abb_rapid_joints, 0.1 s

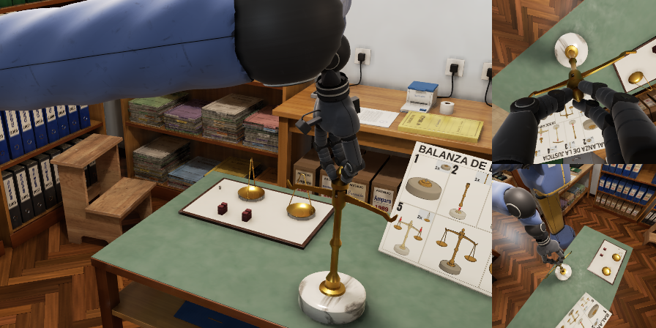R joints 122 68 -124 104 -73 0 61, 757 -578 1184, 25 -4 -97, 45 89 8, 2, tips 0 -12 175, 15 16 178, -15 8 176. Torso joints 858. Base. Camera -166 -1076 1670, 71 57 -41, 63 -78 0
MoveAbsJ [122.2,68.1,-123.6,103.7,-73.3,-0.2,60.9], vmax, fine, tool0;
g_MoveTo 1.8;
Set_thumb [0.0,-12.3,175.2];
Set_index [15.2,16.1,177.9];
Set_middle [-15.2,8.0,176.4];
Set_torso [857.6];
Set_base [0.0,0.0,0.0];

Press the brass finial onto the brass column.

MoveAbsJ [121.4,68.0,-123.6,103.4,-72.8,-0.4,60.8], vmax, fine, tool0;
g_MoveTo 0.0;
Set_thumb [0.0,13.8,161.2];
Set_index [15.2,-13.8,162.9];
Set_middle [-15.2,-5.9,170.1];
